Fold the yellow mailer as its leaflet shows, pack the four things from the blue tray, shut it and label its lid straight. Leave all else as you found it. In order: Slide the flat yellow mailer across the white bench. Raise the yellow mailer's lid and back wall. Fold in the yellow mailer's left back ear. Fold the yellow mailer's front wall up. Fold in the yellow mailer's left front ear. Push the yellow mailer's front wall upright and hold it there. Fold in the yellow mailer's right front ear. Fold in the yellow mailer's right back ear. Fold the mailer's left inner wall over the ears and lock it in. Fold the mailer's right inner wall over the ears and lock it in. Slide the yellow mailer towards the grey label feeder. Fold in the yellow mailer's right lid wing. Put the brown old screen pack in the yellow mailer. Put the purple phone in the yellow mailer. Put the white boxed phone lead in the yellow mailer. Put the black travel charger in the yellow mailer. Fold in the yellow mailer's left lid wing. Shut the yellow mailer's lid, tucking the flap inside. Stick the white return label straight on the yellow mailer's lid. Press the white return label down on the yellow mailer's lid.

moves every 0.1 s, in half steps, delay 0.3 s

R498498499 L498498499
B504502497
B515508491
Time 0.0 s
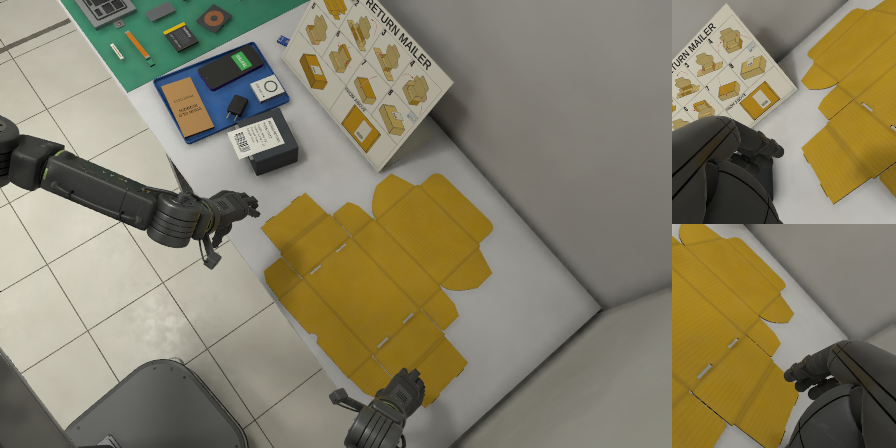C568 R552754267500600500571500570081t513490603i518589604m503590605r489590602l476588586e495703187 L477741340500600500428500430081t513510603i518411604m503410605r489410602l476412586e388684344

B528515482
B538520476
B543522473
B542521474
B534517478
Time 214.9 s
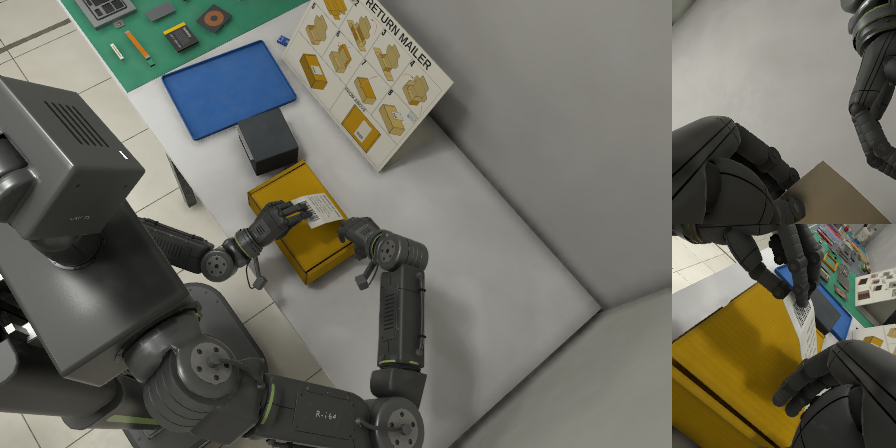C568 R536763340499600502441498581033t513517604i517562605m503562605r489563602l477564592e541712250 L510755355577532556474595482000t513465604i520457605m505457604r491464547l482465543e399754351

L493516496
hold
hold
hold
hold
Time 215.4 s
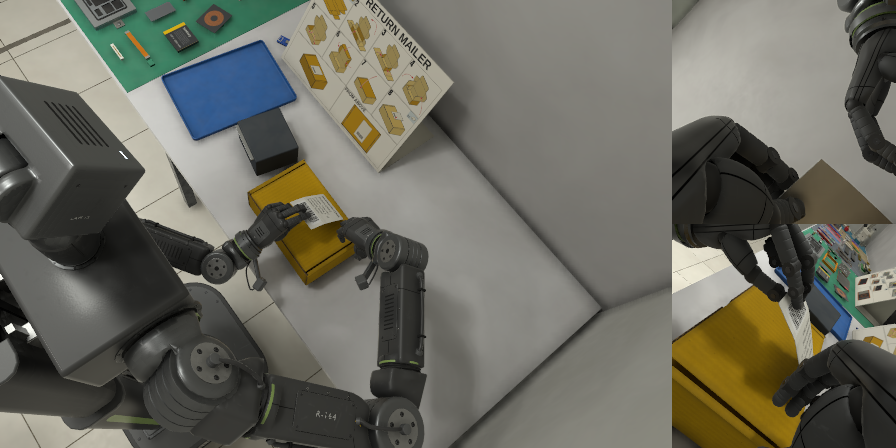C568 R536763340499600502441498581033t513517604i517562605m503562605r489563602l477564592e541712250 L510757355576531557475595482000t513465604i520456605m505457604r491464547l482465543e399754351

L496514499501502501500
L493526499504502504500
L490536496e503498511
L486538492
L483540489
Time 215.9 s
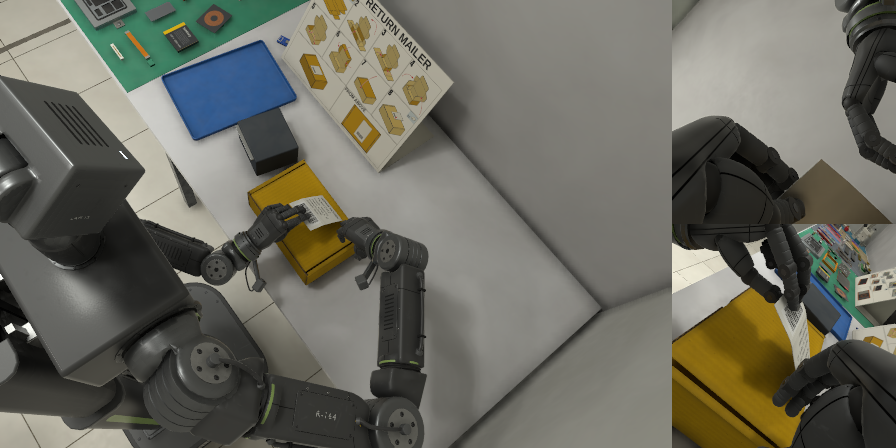C568 R536763340499600502441498581033t513517604i517562605m503562605r489563602l477564592e541712250 L510758354576531557474595483000t513465604i520456605m505457604r491464547l482465543e399754351

L483540489
L481540488
L483540489
L487528493
L493516496
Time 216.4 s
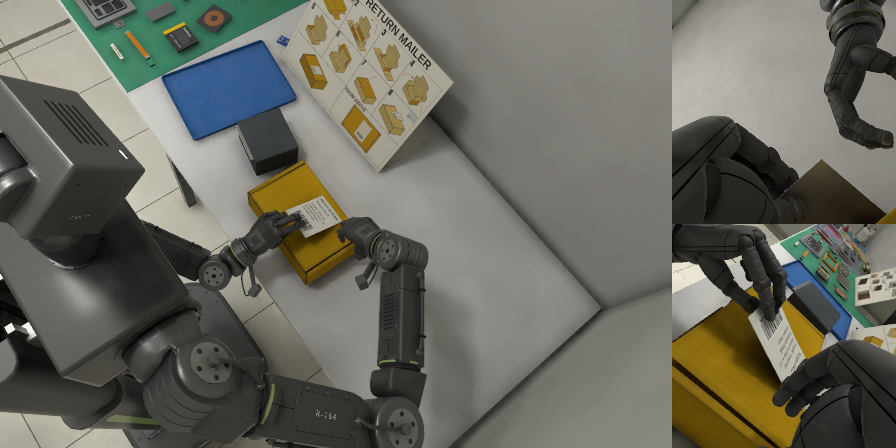C568 R536763341499600502441498581033t513517604i517562605m503562605r489563602l477564592e541712250 L507766353576531557473595485000t513465604i520456605m505457604r491464547l482465543e399754352

L496506499
hold
hold
hold
R473506532 Lt500490496
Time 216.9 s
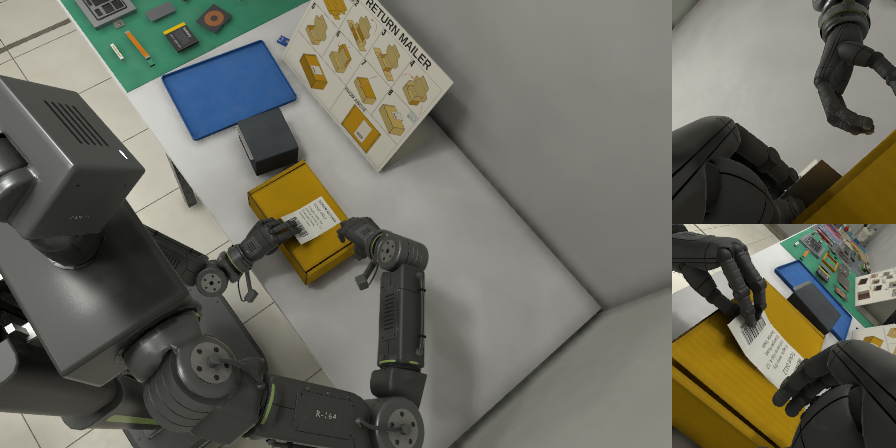C568 R536763340499600502441498581033t513517604i517562605m503562605r489563602l477564592e541712250 L506771352576531557473595485000t513465604i520456605m505457604r491464547l482465543e400754351

R448512566
R428518594
R422522603e491528596
R430524591
R444524571
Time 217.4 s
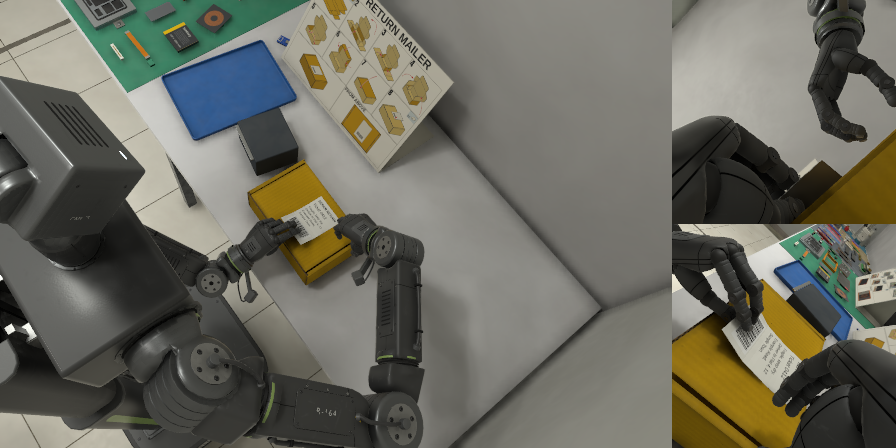C568 R531765346498600501441498581033t513517604i517562605m503562605r489563602l477564592e540715257 L506771352576531557472595485000t512465604i520456605m505457604r491464547l482465543e400754351

R464526543
R479530522
R490534507
R496532502 Lt500493497i499505498m500505497
R497524500 L497498500t500497499i500502499m500502499
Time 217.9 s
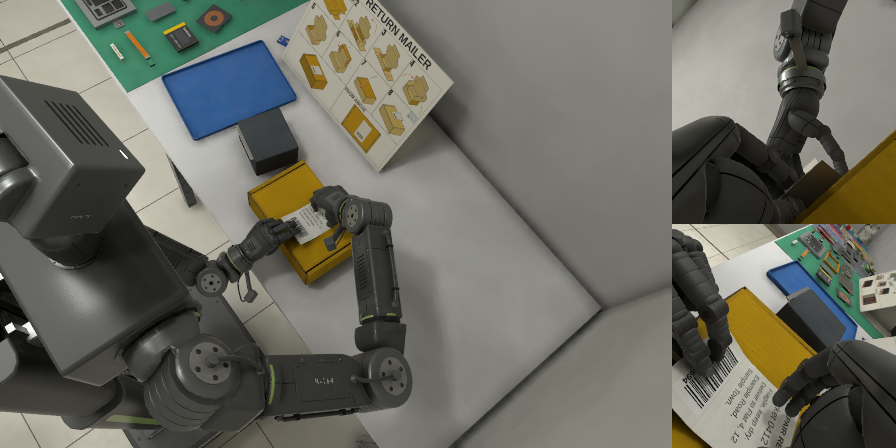C568 R521769361499600501441498581033t513517604i517562605m503562605r489563602l477564592e538719269 L506771352576531557472595484000t513465604i520456605m505457604r491464547l482465543e400754351

L497496500t500501500i500499500m500499500
L499496499t500501500i500498500m500498500
L499496499t500499500i500499500m500499500
Rt499501501 L499494499t500500499i500499500m500499500
Lt500502500i500497500m500498500
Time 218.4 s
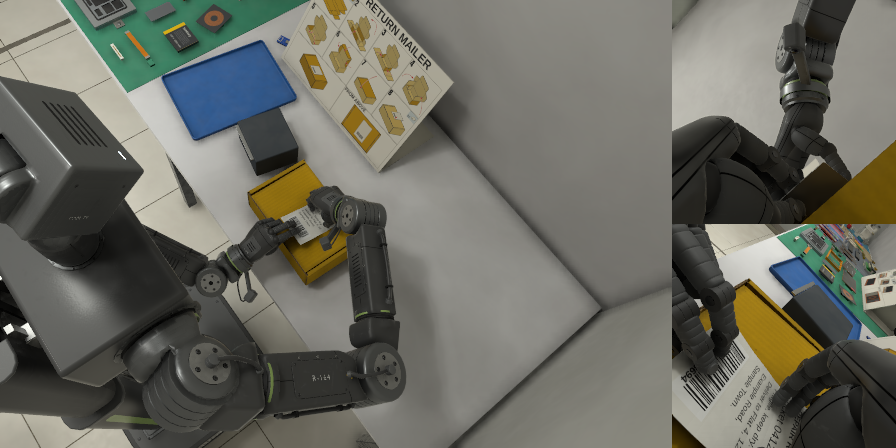C568 R520773362499600502441498581033t513516604i517562605m503562605r489563602l477564592e537721271 L505771352576531557473595485000t513466604i520456605m505456604r491464547l482465543e400754351

L499494501t500509500i500491500m500492501r500500501l500500501
L497494500t500510500m500492501r500502505l501502505
L493496496t500509500m500494501r500501504l500501503
L486498492t500506500m500497500r500502504l501501504
L480498486r500502503l500501503
